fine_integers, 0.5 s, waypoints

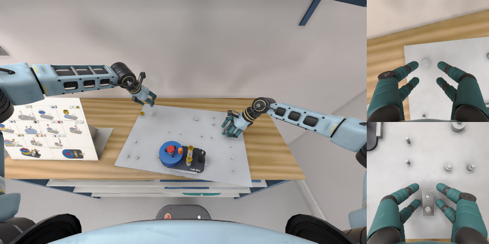R 505 -233 34, 6 42 -90, 99 -15 0, 32, tips 19 -24 131, 19 24 131, -19 24 131, -19 -24 131. L 616 189 145, 41 -11 -91, -26 -96 0, 35, tips 18 26 131, 19 -26 131, -19 -26 131, -19 26 131. Base. Head 0 52. Camera 130 0 581, 62 0 -78, 0 -100 0
50469,-23345,3376,-21321,-18384,-4793,3180,1866,-2407,13108,1857,2393,13117,-1857,2387,13102,-1857,-2382,13121,61559,18878,14457,29891,-4022,6645,3527,1849,2579,13089,1857,-2568,13087,-1857,-2579,13107,-1857,2582,13115,0,0,0,14,8989

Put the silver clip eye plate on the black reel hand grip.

50470,-23359,3375,-21295,-18333,-4871,1399,1867,-1440,13107,1857,1471,13116,-1857,1471,13102,-1857,-1472,13123,61562,18887,14440,29892,-4023,6639,3603,1849,2570,13090,1857,-2547,13088,-1857,-2619,13086,-1857,2647,13087,-8,49,3,9,8989
